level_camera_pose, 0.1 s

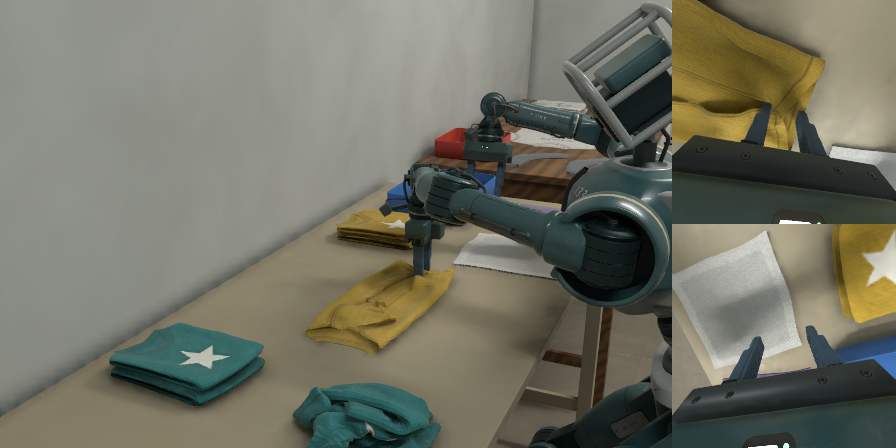R 364 543 1990, -9 97 -21, -87 3 50, 60. L 195 659 1758, 1 100 0, 43 0 90, 36. Base. Camera 676, 0 30 95, 100 0 0
R591636748491597479413503550060 L549665689501600500543500590036 B500500500

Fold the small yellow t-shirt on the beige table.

L549666689501600500543500590036
